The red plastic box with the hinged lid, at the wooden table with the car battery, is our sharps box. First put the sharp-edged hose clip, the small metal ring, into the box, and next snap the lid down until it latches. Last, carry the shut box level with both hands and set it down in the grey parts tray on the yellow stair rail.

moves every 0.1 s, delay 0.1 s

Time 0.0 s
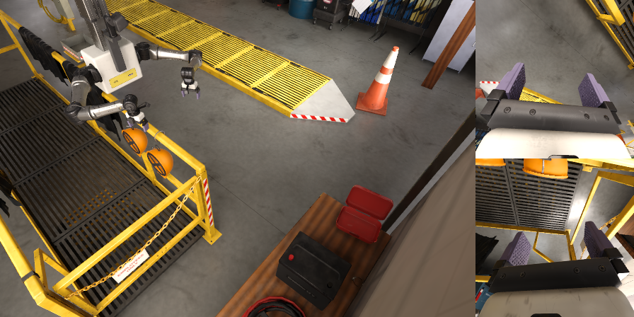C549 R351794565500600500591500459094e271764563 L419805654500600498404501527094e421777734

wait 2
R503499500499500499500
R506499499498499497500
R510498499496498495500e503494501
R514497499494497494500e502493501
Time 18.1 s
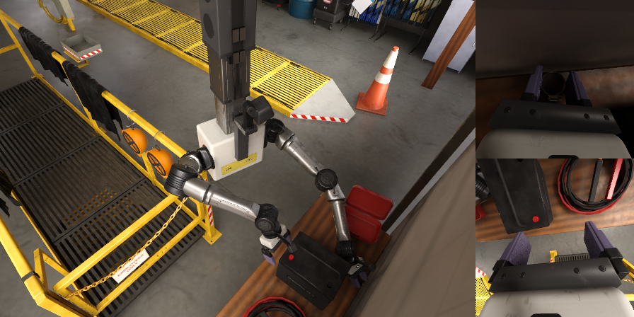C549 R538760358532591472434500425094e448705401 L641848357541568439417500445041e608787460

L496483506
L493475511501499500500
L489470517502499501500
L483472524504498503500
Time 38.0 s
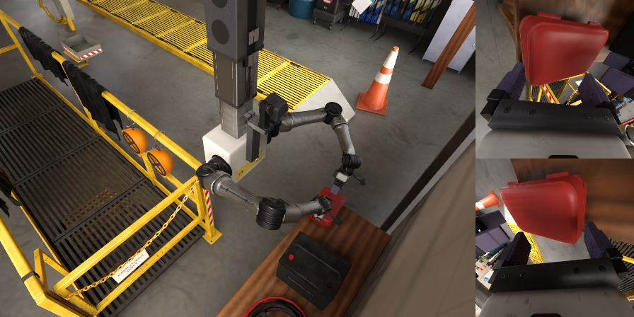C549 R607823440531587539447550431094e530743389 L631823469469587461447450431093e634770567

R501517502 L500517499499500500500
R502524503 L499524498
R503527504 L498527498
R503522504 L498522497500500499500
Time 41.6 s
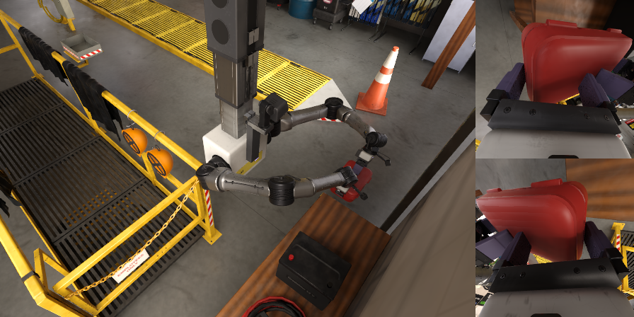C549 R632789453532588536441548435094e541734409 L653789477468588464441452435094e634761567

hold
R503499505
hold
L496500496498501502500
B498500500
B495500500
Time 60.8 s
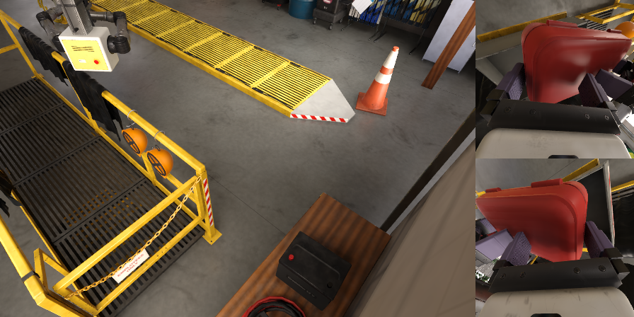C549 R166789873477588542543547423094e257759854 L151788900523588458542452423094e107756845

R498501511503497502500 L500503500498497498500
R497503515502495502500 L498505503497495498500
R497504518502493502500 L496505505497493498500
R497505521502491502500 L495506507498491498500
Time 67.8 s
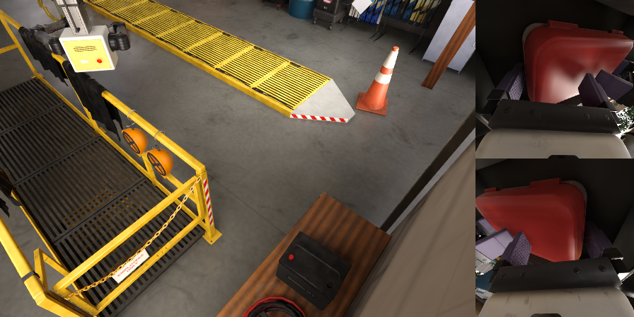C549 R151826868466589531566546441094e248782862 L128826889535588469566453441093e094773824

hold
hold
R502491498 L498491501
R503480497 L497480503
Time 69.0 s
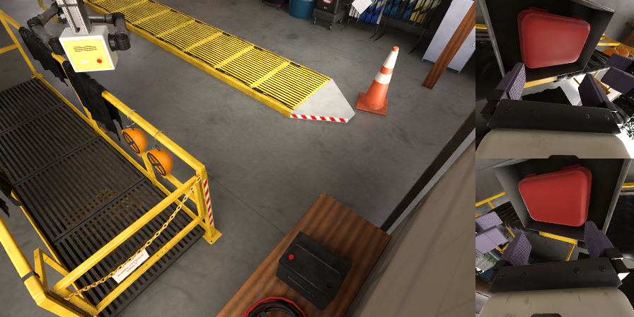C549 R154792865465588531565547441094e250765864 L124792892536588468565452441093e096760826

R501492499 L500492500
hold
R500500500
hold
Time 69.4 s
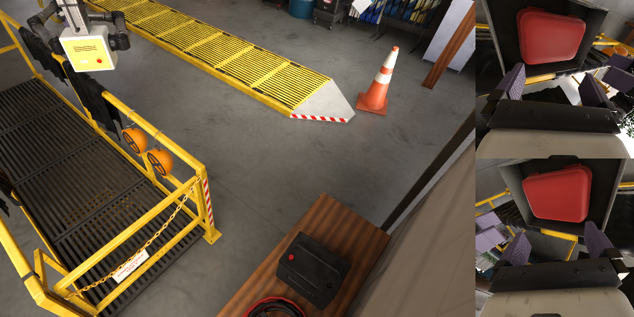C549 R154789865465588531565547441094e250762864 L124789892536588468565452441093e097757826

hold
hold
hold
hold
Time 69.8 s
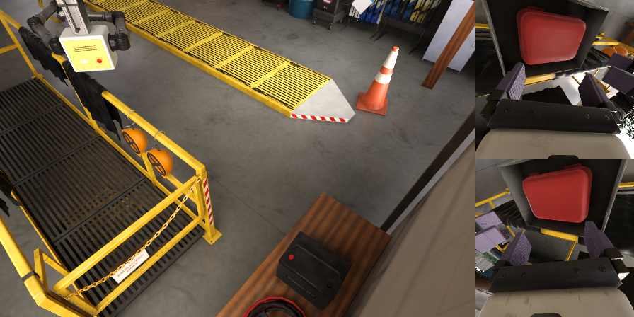C549 R154789865465588531565547441094e250762864 L124789892536588468565452441093e097757826

hold
hold
hold
hold
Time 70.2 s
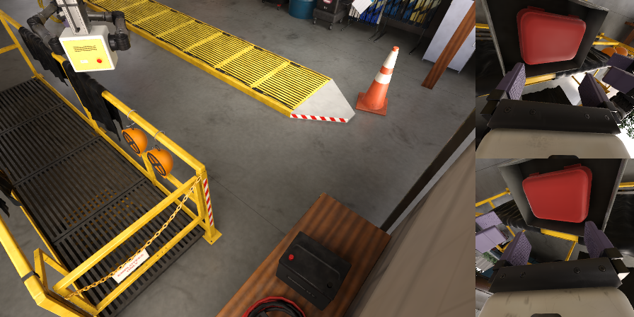C549 R154789865465588531565547441094e250762864 L124789892536588468565452441093e097757826

done
